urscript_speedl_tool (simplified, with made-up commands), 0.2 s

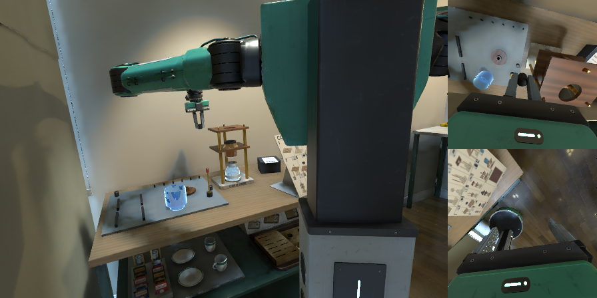R 691 -10 962, 0 100 0, 99 0 -16, 110. L -131 135 1165, 4 100 2, 93 -5 37, 20. Base. Camera 461, -2 22 98, 100 7 0

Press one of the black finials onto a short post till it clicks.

right: speedl(in_tool([0.000, 0.000, 0.000, 0.00, 0.00, 0.00]), a=5)
right: rq_move(0)
left: speedl(in_tool([0.015, 0.056, -0.062, 0.00, 0.00, 0.00]), a=5)
left: rq_move(255)
set_base([0.000, 0.000, 0.00])
